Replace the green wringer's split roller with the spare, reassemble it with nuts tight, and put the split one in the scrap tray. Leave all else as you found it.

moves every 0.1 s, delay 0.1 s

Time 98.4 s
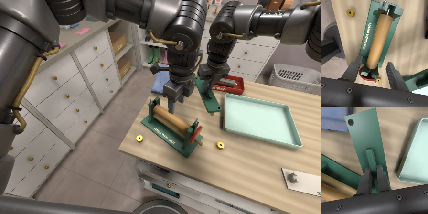C549 R554606369500600500599500515013e587523319 L516596336500600500558500581055e459507326

R477453484500481500500e486458485 L447505492500462500492
R473461480500482500500e486467487 L444512490500459500500
R468472477500481500500e487476490 L447519491500458500500
R463483473500481500500 L453530492499457500500
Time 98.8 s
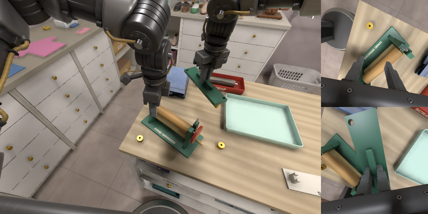C549 R545588362500600501591500542013e584507313 L496598332500600501510499600047e440508329

R460493470500481500500 L460538493499457500500e467527508
R457498469499480500500 L464545494499456501500
R457500469499480500500 L467547494500458501500
R459501470500483500500 L470546494500462500500
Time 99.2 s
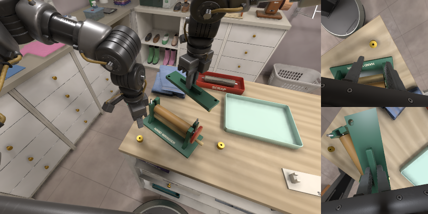C549 R529586350500600500576500565013e577501311 L479614329500600500451500587047e425519332

R465502474500488500500 L474540495500470500500
R475501481500493501500 L481529496500482500500
R486500489 L489517498
R495500495 L496507499
